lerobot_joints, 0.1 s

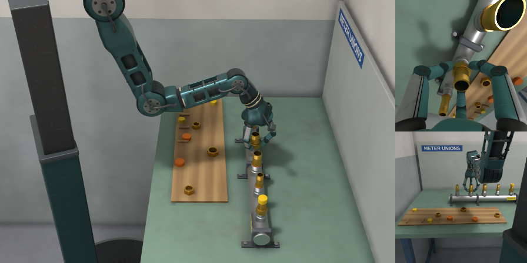R joints 14 12 95 -9 -67 -166, 499 -123 930, 1 0 -100, -89 46 -1, 36, tips 0 -26 152, 23 13 152, -24 14 153. Torso joints 811. Base. Camera -158 -1288 1960, 29 75 -60, 93 -36 0
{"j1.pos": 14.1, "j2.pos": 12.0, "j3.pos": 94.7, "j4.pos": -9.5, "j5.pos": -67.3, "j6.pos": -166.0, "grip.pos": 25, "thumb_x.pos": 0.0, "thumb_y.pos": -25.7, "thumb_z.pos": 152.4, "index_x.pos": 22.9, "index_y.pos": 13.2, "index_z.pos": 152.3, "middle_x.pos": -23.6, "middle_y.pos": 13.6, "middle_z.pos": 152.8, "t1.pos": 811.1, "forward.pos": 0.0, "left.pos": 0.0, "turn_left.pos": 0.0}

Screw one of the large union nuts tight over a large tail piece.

{"j1.pos": 14.1, "j2.pos": 12.0, "j3.pos": 94.6, "j4.pos": -9.5, "j5.pos": -67.4, "j6.pos": -165.9, "grip.pos": 14, "thumb_x.pos": 0.0, "thumb_y.pos": -21.5, "thumb_z.pos": 151.1, "index_x.pos": 16.5, "index_y.pos": 9.1, "index_z.pos": 150.3, "middle_x.pos": -15.5, "middle_y.pos": 9.1, "middle_z.pos": 150.4, "t1.pos": 811.1, "forward.pos": 0.1, "left.pos": 0.0, "turn_left.pos": 0.0}
